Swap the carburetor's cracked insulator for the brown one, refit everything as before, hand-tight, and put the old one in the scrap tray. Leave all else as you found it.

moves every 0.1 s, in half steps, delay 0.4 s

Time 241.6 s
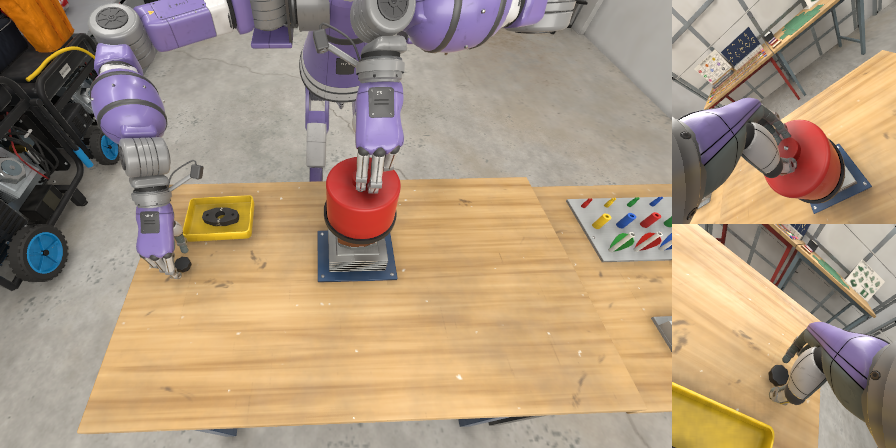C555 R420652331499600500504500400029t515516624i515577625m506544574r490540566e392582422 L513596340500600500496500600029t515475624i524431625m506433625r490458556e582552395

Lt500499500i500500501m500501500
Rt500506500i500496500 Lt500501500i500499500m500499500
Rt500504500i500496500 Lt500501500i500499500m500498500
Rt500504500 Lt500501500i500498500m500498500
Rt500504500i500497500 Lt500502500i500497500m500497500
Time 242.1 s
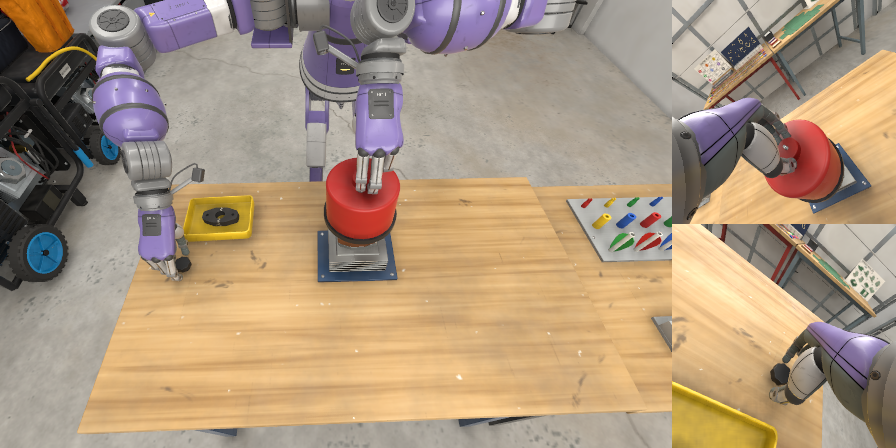C555 R420653331499600500504500400028t515517624i515576625m506544574r490540566e392582422 L513596340500600500496500600029t515476624i524431625m506433625r490458556e582552395

Rt500504500i500497500 Lt500509500i500491500m500489500r500501504
Rt500500499i499500500 Lt500508500r500502506
Rt500505499i500495499m500500499r500500499 Lt500505500m500492500r500502508
Rt501510498i501490498m500500497r500500497 Lm500496500
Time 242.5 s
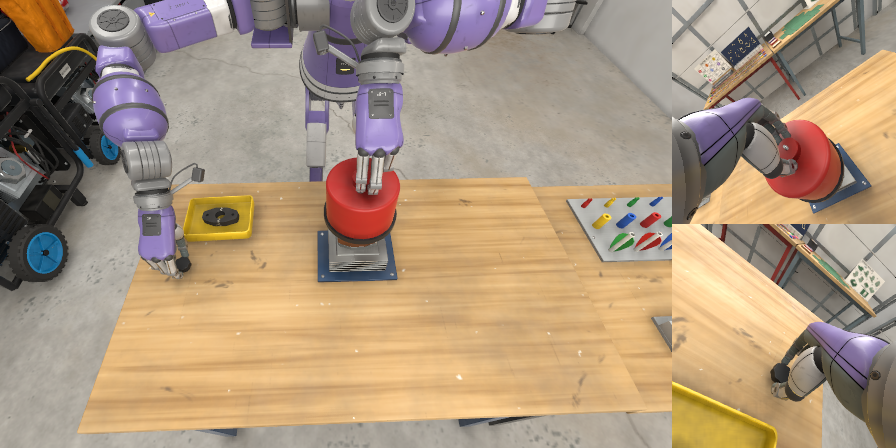C555 R420653331499600500504500400019t515524624i515571625m506544574r490540566e392582422 L513596340500600500496500600033t515478624i524429625m506431625r490458556e582552395

Rt501514497i502486497 Lm500497500r500500504
Rm500500497r500500497
Rt501514497i502486497m500500497r500500497 L500490500m500499500
Rm500500497 L500472500
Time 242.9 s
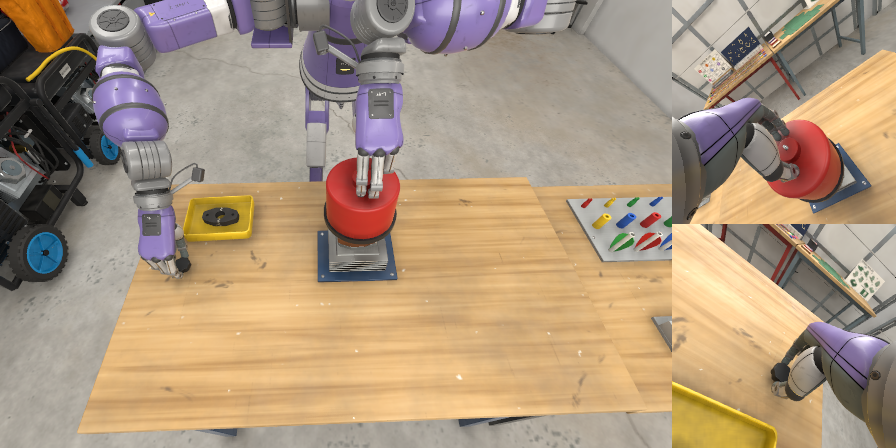C555 R420653331499600500504500400017t515525624i515571625m506544574r490540566e392582422 L513596340500600500496500600050t515486624i524421625m506421625r490460562e582552395

Ri501487497m500500497r500500497 L500466500m500502500
Rt501514496m500500497
Rm500500497r500501497
hold
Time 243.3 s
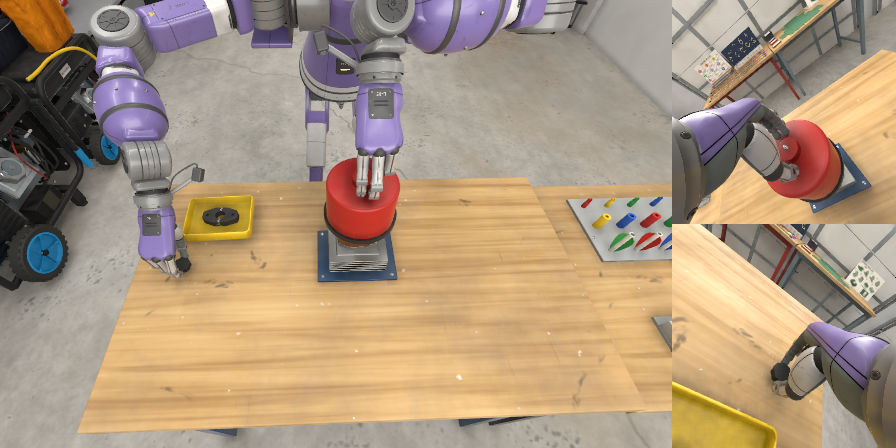C555 R420653331499600500504500400015t515527624i516569625m506544571r490540562e392582422 L513596340500600500496500600051t515486624i524420625m506418625r490460565e582552395

Rm500500497r500501498
R502486500 L512496504t500506500i500495500m500495500
R504460500m500501498r500501499 L534490514t500510500i500490500m500491500e532490518
R518434502 L560484526
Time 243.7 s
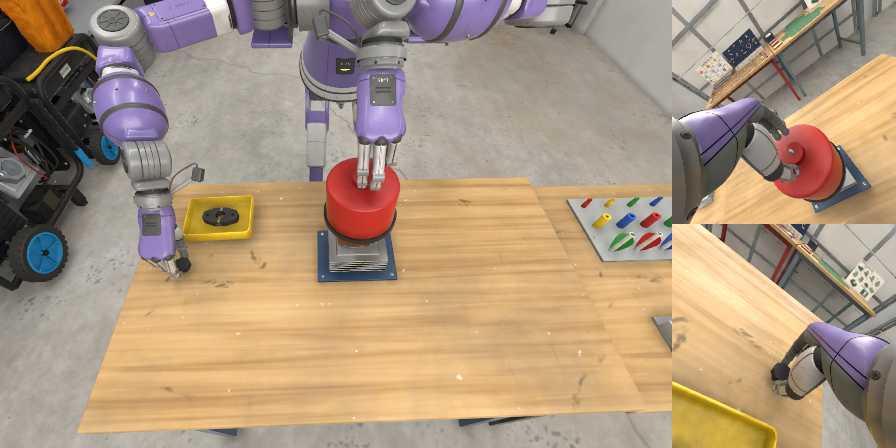C555 R420653331499600500504500400015t515527624i515569625m506544566r490541559e392582422 L513591340500600500496500600051t515486624i524420625m506420625r490460566e581551395

R540416506e498472502 L582484536m500495500
R564412508e506468490 L598486540
R582420508e512470480 L604494542
R590430508e518474472 L602500542
